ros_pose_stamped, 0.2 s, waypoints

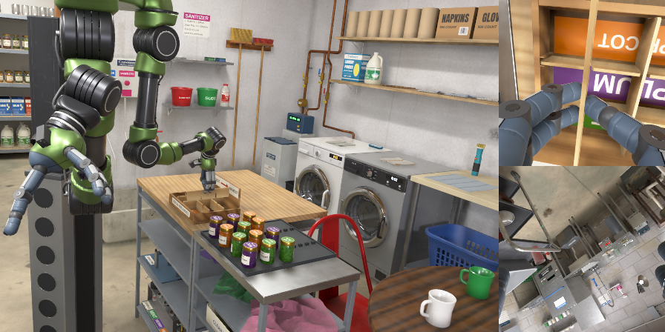R 287 -676 1304, 43 -70 -57, 88 19 43, 126, tips 0 -75 146, 12 74 147, -12 74 147. L 218 499 970, 9 -10 -99, -64 76 -13, 0, tips 0 9 144, 12 -7 146, -12 -7 146. Base. Camera 651 -1230 1549, -14 96 -25, 98 17 8
right_pose: {position: {x: 0.2871, y: -0.6757, z: 1.3042}, orientation: {x: 0.627, y: 0.627, z: -0.109, w: 0.450}}
right_gripper: {position: 0.1261}
right_thumb: {thumb_x: 0.0000, thumb_y: -0.0749, thumb_z: 0.1456}
right_index: {index_x: 0.0115, index_y: 0.0736, index_z: 0.1467}
right_middle: {middle_x: -0.0115, middle_y: 0.0736, middle_z: 0.1467}
left_pose: {position: {x: 0.2183, y: 0.4986, z: 0.9705}, orientation: {x: -0.342, y: 0.937, z: -0.061, w: 0.024}}
left_gripper: {position: 0.0000}
left_thumb: {thumb_x: 0.0000, thumb_y: 0.0086, thumb_z: 0.1441}
left_index: {index_x: 0.0115, index_y: -0.0065, index_z: 0.1461}
left_middle: {middle_x: -0.0115, middle_y: -0.0066, middle_z: 0.1459}
base: {forward: 0.0000, left: 0.0000, turn_left: 0.000}

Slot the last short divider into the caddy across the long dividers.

right_pose: {position: {x: 0.2870, y: -0.6758, z: 1.3041}, orientation: {x: 0.627, y: 0.627, z: -0.109, w: 0.450}}
left_pose: {position: {x: 0.2187, y: 0.4988, z: 0.9669}, orientation: {x: -0.344, y: 0.937, z: -0.057, w: 0.024}}
left_gripper: {position: 0.0002}
left_thumb: {thumb_x: 0.0000, thumb_y: -0.0107, thumb_z: 0.1339}
left_index: {index_x: 0.0115, index_y: 0.0093, index_z: 0.1382}
left_middle: {middle_x: -0.0115, middle_y: 0.0080, middle_z: 0.1384}
base: {forward: 0.0000, left: -0.0001, turn_left: 0.000}
